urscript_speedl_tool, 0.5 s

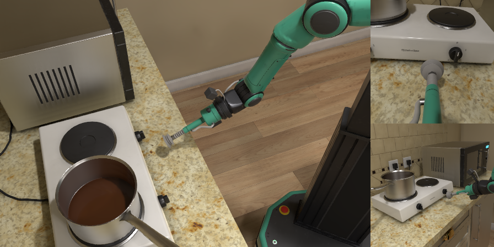R -65 856 657, -85 43 -30, -38 -13 91, 40. Camera 915, -1 76 65, 100 1 0

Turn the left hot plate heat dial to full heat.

speedl(in_tool([0.023, -0.216, -0.016, 0.00, 0.00, 0.51]), a=5)
rq_move(0)
